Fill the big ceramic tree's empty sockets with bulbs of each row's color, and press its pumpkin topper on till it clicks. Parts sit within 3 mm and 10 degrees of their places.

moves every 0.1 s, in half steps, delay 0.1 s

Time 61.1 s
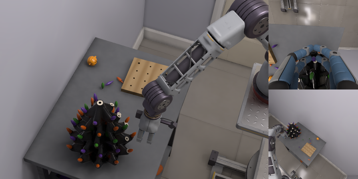C552 R524845466492600502472500404000t518495646i518508646m482514647r482489647e597727500

R488522503
hold
R498504500
hold
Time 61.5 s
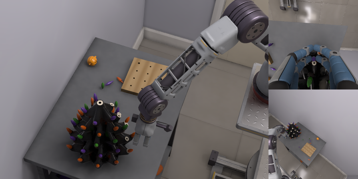C552 R521850466492600502473500404000t518495646i518508646m482514647r482489647e593730499

R500500500i500497499
hold
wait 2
R498500500
R494498501
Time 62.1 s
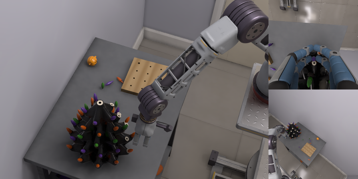C552 R521850466492600502473500404000t518495646i518508646m482514647r482489647e593730499

R490496503
R488494503
R488496503
R488496503
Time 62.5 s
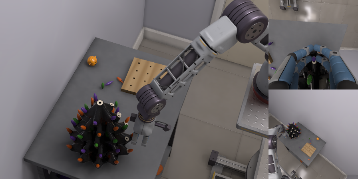C552 R520849467492600502473500404000t518495646i518508646m482514647r482489647e593730499

R488496503
R488496503
R488498503
R490498503
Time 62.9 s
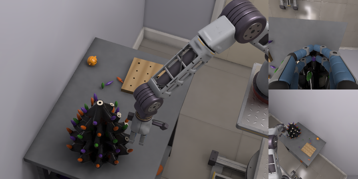C552 R517848467492600502473500404000t518495646i518508646m482514647r482489647e592731499

R492500501
R494502501
R496504500
R498504500
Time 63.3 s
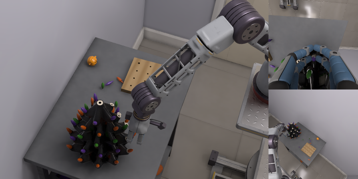C552 R516848468492600502473500404000t518495646i518508646m482514647r482489647e591732499

R498506500
R498506500
R496506502
R496504502
